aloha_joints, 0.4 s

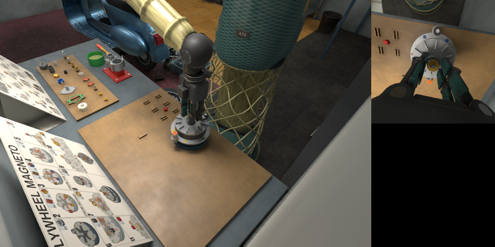R joints 115 28 62 114 -75 -68 -75, 638 -10 131, 0 0 -100, 46 89 0, 32. Torso joints 682. Base. Camera 1115 207 655, -60 -30 -74, -48 88 3
[2.011, 0.493, 1.081, 1.992, -1.307, -1.180, -1.311, 0.28, 0.682, 0.000, 0.000, 0.000]

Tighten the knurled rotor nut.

[1.954, 0.517, 1.149, 1.991, -1.344, -1.239, -2.145, 0.28, 0.682, 0.000, 0.000, 0.000]
